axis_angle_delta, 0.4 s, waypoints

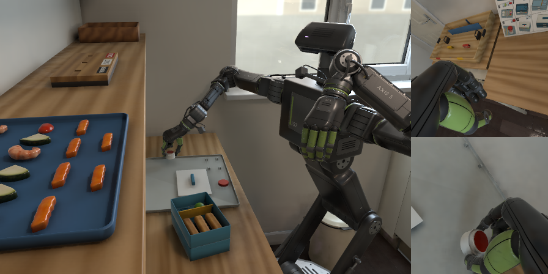R 471 -418 59, 13 -17 -98, 99 -2 14, 24, tips 15 18 124, 15 70 125, 7 44 63, -10 41 57, -22 41 51. L 373 333 373, -1 0 -100, -90 -43 1, 18, tips 15 -30 125, 21 -63 125, 5 -63 125, -12 -63 122, -27 -66 109. Base. Camera 939 895 740, -40 -82 -40, -90 44 0

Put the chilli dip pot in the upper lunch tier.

right position: 0.0 0.0 3.2; gripper: 0.9; thumb: 0.1 0.9 -0.1; index: 0.1 -0.9 -0.2; middle: 0.0 0.1 -0.1; ring: 0.0 0.1 -0.1; little: 0.0 0.1 -0.1
left position: 0.0 0.0 0.0; thumb: 0.0 0.0 0.0; ring: 0.0 0.0 0.0; little: 0.0 0.0 0.0
base: 0.0 0.0 0.0
